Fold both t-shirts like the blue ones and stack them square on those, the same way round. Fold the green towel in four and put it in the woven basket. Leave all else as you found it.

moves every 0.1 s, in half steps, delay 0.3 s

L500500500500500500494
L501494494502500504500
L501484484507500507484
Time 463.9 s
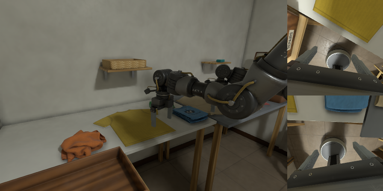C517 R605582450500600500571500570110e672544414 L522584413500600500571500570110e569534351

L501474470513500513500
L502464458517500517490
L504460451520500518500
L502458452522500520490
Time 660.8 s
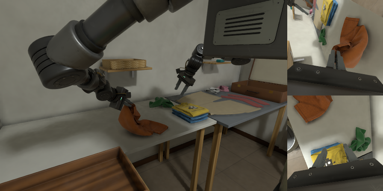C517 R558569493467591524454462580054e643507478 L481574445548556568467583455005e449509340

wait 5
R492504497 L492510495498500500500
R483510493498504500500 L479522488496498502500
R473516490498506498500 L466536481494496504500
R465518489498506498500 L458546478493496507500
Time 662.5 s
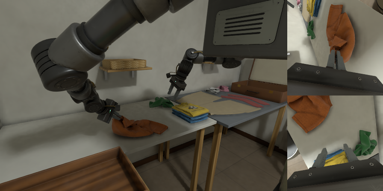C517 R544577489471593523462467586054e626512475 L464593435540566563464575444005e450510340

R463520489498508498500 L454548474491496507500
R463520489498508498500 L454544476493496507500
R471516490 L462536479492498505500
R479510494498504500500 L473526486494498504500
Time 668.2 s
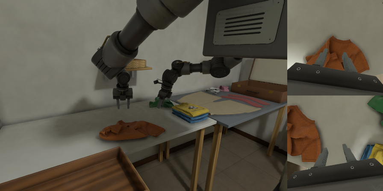C517 R527591483477596519546494588048e606523460 L469586463495596529599501515047e472510381

hold
hold
B500500501
L500498500 B500500511
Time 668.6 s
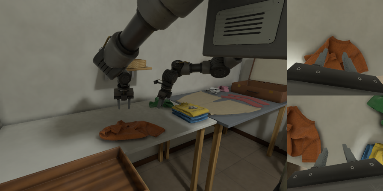C517 R527591483477596519547494588048e606522460 L469586463495596529599500516047e472510381

B500500529
R496498498 L496500496 B500500544
R494498497 B500500546
B500500534
B500500516
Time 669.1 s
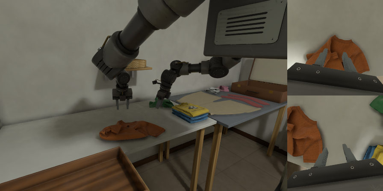C517 R520592480476596517542494591048e597522461 L464586457493596528598501521047e470510373

R508500503 L507498507
L509498507
L504498504
hold
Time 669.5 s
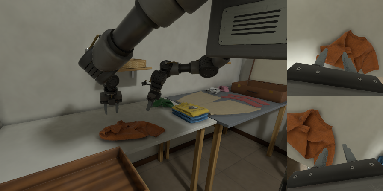C517 R508591473475596516534493594048e590522461 L454587445492596528596500529047e468510365

hold
hold
hold
hold
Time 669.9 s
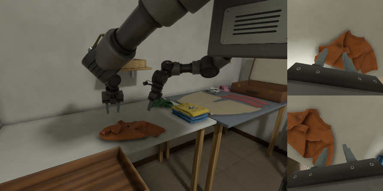C517 R509591474475596516535494594048e591522461 L455586446491596528596500528047e468510365

hold
R498498498 L500500500
R494494495498502500500 L503496508502500500500
R487486493496506498500 L508490519506500497500
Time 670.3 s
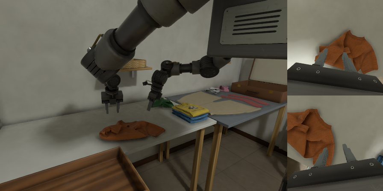C517 R509591474475596516535494594048e590522461 L455586446491596528596500529047e468510365

R481478492494508497500 L515486533510500495500
R475474488494510497500 L518484541510502495500
R473472486494510497500 L518482543512502495500
R473472484494512497500 L518480543512500495500
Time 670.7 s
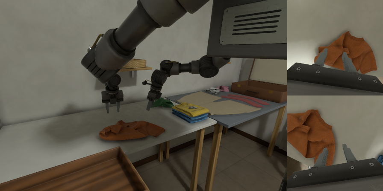C517 R508589473476596514537495593048e587521460 L456585449492595531596499529047e469510367

R479476488494510497500 L515484533510500497500
R485484491496506498500 L510488525508500497500
R494492497 L507494513
hold
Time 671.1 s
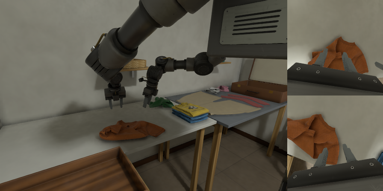C517 R502584470480597512544499590048e579517458 L460582458496593538596493528047e471509370

hold
hold
hold
hold
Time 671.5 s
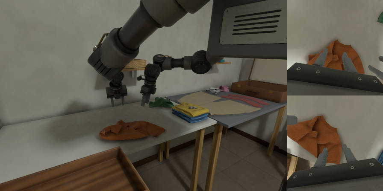C517 R501583469480597511545500589048e578516457 L461580460497592540596491527047e472509371

R500500500
R500506500e498506500 L500508500e498506500
R500520500e498520500 L500520500e498520500
R500536500e498536500 L500536498e500536500
R500550500e500544500 L500548500e502544500
R500556500e502548498 L500558500e504548502
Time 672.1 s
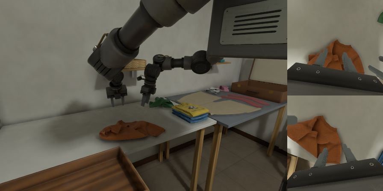C517 R501583469480597511545500589048e577518457 L461582460497592540596491527047e472510371

R500550500e502546498 L500550500e502546502
R500542500e500542500 L500542500e500544500
R500542498e500542500 L500542500e500544500
R500544500e500544500 L500544500e500544500
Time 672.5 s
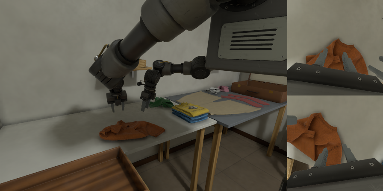C517 R501594469480597511545499589048e578527457 L460592460497592540596491527047e472520371

R500544500e500544500 L500544500e500544500
R500542500e500544500 L500542500e498542500
R502542500e500544500 L500542500e500544500
R502540500e500544500 L500540498e498544498
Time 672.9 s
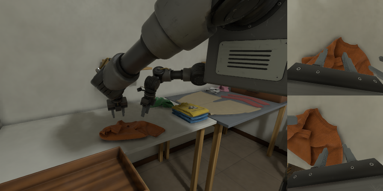C517 R501603469480597511545500589048e578536457 L460601460497592540596491527047e472529371

R500532500e498540502 L502532500e496542498
R500518500e496526500 L500518500e496526498
hold
R500498500
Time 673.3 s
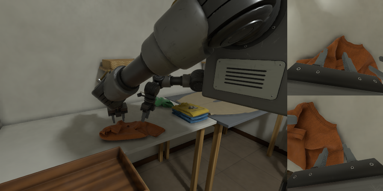C517 R501611469480597511545500589048e578545457 L460609460497592540596491527047e472537371

hold
hold
hold
R500506500 L500504500
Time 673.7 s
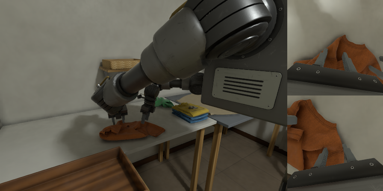C517 R501612469480597511545500589048e577546457 L460610460497592540596491527047e471538371

R500510500 L500508500
R502516500498502500500 L500514500
R502518500 L498520500500500502500
R500522500 L498522500
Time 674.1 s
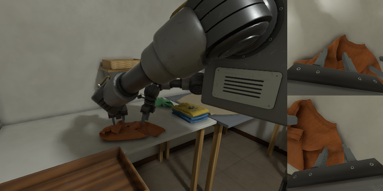C517 R501613469480597511545500589048e578546457 L460611460497592540596491527047e472539371

R500520500 L496520502
R500516500500500500497 L498516500
R500510500500500500508 L498512500
hold
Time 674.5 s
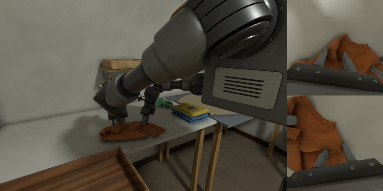C517 R501617469480598510546500589048e578547457 L460615460496592540596492527047e473539372

hold
hold
hold
hold
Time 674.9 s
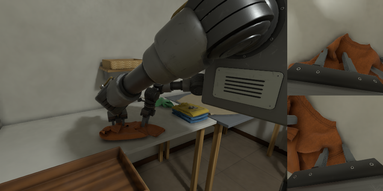C517 R501618469480597510546501589046e578547457 L460617460496592540596492527047e474539372

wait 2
R500506498500500500495 L498502500498500500494
R498506496500500500490 L496502500498500500489
R497506494 L494502501
R497506494500500500490 L494502499500502498494
R497506494 L494502499
R497506494500500498496 L494502499500500500495
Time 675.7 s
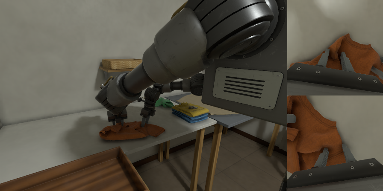C517 R501618469480597510546501589036e578548456 L459617460495592539596493527036e474539373

R497506494 L494502501
R497506494500500500495 L494502499500500500494
R497506494 L494502499
R499506494500500500496 L494502499500500500496
